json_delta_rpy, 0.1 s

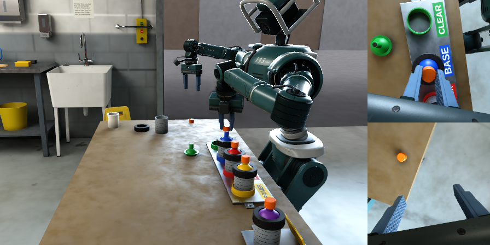R 325 -410 158, -3 4 -100, 59 -80 -5, 82. L 263 180 136, -11 -27 -96, -93 37 0, 23. Base. Camera 507 1292 490, -8 -95 -29, -100 8 1

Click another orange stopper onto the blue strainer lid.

{"left": {"position": {"x": 0.0, "y": -0.3, "z": -5.5}, "grip": 0.00}}
